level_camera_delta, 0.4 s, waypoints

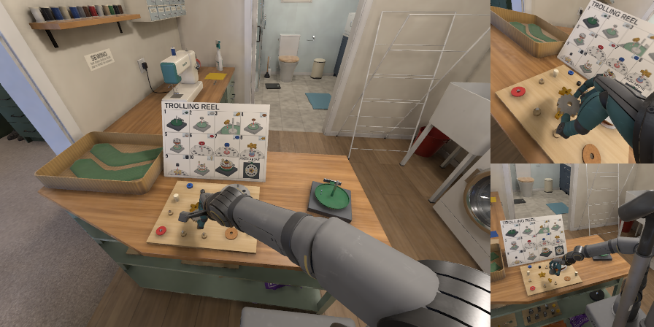R -133 482 334, -40 91 -6, -15 0 99, 23, tips 14 15 91, 13 64 92, 5 37 53. Base. Camera 567, 0 64 77, 100 0 0

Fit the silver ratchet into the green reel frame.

R653482538500542500485t500510498i502490496m500500500 B500500500
